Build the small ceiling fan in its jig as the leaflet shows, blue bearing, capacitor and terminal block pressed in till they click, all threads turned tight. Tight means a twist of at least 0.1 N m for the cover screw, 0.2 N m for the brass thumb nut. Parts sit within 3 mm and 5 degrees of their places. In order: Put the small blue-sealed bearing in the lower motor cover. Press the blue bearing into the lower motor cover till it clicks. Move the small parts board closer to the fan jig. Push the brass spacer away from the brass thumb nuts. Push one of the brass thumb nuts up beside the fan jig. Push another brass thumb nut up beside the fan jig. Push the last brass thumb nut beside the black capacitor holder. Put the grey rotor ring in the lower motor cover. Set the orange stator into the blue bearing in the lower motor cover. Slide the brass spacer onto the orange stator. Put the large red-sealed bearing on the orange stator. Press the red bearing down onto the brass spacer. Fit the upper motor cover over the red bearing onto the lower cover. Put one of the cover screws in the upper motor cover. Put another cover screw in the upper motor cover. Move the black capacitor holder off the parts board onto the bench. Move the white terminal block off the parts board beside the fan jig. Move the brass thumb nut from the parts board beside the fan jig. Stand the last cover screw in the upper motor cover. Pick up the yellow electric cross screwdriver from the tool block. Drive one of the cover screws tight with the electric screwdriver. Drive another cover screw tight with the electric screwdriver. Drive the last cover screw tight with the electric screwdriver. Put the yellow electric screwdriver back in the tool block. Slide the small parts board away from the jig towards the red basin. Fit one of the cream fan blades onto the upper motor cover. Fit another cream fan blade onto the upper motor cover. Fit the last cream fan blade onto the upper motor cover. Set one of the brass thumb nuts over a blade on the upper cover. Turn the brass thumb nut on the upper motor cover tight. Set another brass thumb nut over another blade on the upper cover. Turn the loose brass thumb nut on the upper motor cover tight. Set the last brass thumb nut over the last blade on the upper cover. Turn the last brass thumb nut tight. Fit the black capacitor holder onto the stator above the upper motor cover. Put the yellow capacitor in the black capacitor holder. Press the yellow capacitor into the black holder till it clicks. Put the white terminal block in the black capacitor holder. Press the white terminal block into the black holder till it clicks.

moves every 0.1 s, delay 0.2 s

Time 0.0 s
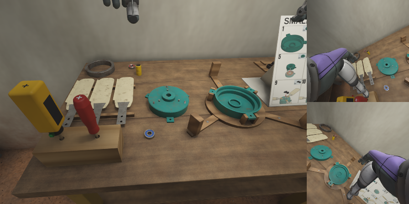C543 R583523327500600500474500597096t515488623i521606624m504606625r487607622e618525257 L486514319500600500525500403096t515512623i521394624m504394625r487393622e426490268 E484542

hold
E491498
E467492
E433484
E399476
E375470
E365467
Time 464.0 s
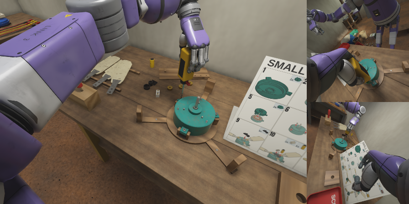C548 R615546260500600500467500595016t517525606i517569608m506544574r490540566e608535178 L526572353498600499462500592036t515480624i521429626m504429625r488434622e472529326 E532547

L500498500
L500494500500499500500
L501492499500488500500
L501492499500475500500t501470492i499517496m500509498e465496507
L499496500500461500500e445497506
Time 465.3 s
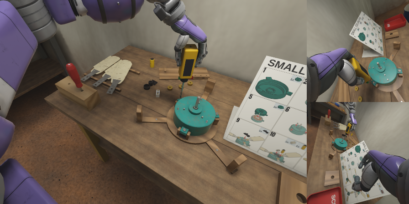C548 R615546260500600500467500595016t517525606i517569608m506544574r490540566e608535178 L526569353499600497400499490037t515481625i521429626m504429626r488433622e434524326 E532547

L501500500499452499500t501473493i499515496m500508497r500503499e509492501
L501499501500449499500
L500499502500447500500t502475494
L500498502500445500500t502474493
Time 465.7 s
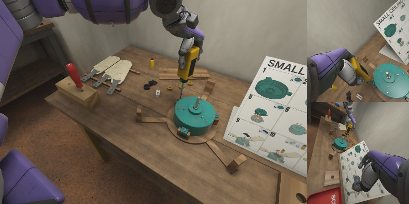C548 R615546260500600500467500595016t517525606i517569608m506544574r490540566e608535178 L526569353502600497428499430037t515480625i521429626m504429626r488433622e433518325 E532547

L500498501500445501500t502473493i500516496e547490503
L500499500500445501500t501472492e552488500
L500499500500453501500
L500498500500464501500e535496497
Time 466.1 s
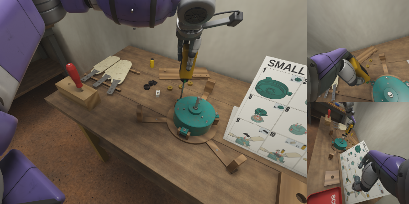C548 R615546260500600500468500595016t517525606i517569608m506544574r490540566e608535178 L526569354504600499497499400036t515480625i521429626m504429625r488433622e448515326 E532547

L499499500500479501500
hold
hold
Lt502473493
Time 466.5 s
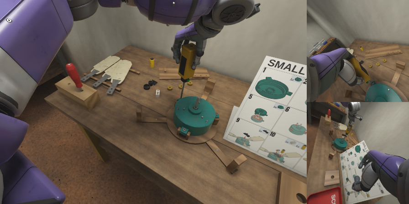C548 R615546260500600500468500595016t517525606i517569608m506544574r490540566e608535178 L526569354504600501548499412036t515480625i521429626m504429625r488433622e462513325 E532547

hold
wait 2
L500502499500499499500t501475493i499515496r500502500
L500505498
L500507499
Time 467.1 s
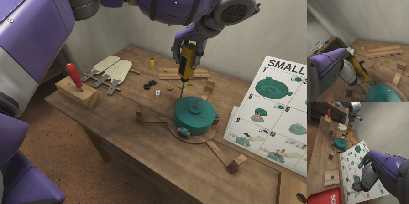C548 R615546260500600500467500595016t517525606i517569608m506544574r490540566e608535178 L526569354503600502548500413036t515480625i521429626m504429625r488433622e462513325 E532547

L499506500501502500500t502473493i500516496r501503499
L499505500500513500500t502472493
L500506500500527500500t502470491i500517495m500509497
L500506500500541500500t501471492m500509498e463501501
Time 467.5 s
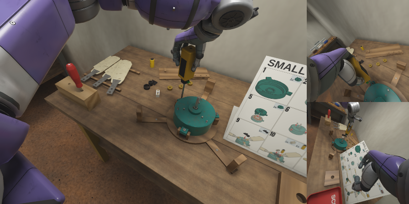C548 R615546260500600500467500595016t517525606i517569608m506544574r490540566e608535178 L526571354505600503546500411036t516480625i521429626m504429625r488434622e462514326 E532547

L500506499499551500500r500502500e453505500
L499506499499555500500t501468491i499519495e450509498
L499506499500555500500t501467490e455511496
L499506499500554500500t501468490r500503499e464514496
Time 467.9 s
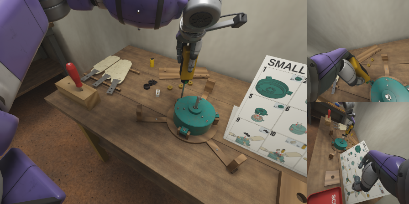C548 R615545260500600500468500595016t517525606i517569608m506544574r490540566e608535178 L527571354505600499489500401036t516480625i521429626m503429625r488434622e448514326 E532547

L500506499500550500500t501470491i499518495m501509497e475515497
L500506500500548500500e484513498
L499506500500546500500e494513499
L499506500500546500500e503516503
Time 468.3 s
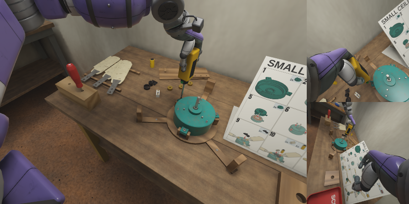C548 R615546260500600500468500595016t517525606i517569608m506544574r490540566e608535178 L527571353503600496424500435036t516480624i520429626m504429625r488434622e433519325 E532547

L499506500499546500500e511520505
L499506499499549500500
L499506499499552500500
L500506499500554500500
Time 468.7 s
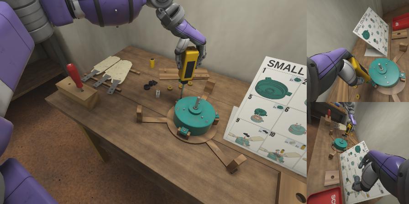C548 R615546260500600500468500595016t517525606i517569608m506544574r490540566e608535178 L526571353500600495400500495036t516480624i520429626m504429625r488434622e434525326 E532547

L500506499499556500500
L500506499499556500500e565502499
L500506500499548500500e563498494
L499505500500538500500e554499492
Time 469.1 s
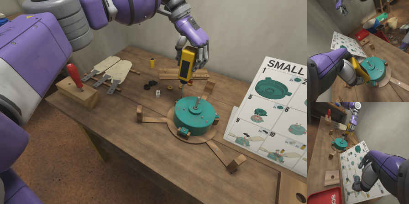C548 R615546260500600500468500595016t517525606i517569608m506544574r490540566e608535178 L526571353497600496425500566036t516480624i520429626m504429625r488434622e452530329 E532547

L499505499500523500500e533501494
Le513501497
hold
hold
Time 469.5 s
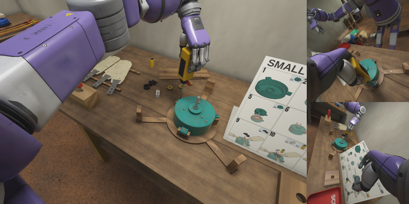C548 R615546260500600500467500595016t517525606i517569608m506544574r490540566e608535178 L526571353497600498461500592036t516480624i520429626m504429625r488434622e472528326 E532547

L500500500
L500496501499498501500
L501495501499487500500
L501494500500474500500
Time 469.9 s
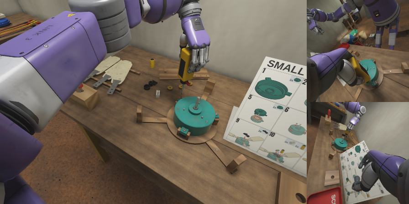C548 R615546260500600500467500595016t517525606i517569608m506544574r490540566e608535178 L526571353496600498461500592036t516480624i520429626m504429625r488434622e473529325 E532547

L499496500500460500500t500471492i500518495e440500507
L500497500500450500500e433498503
L500498499500444499500t500472492i500517495r501502500
L501497499500445499500t500473493
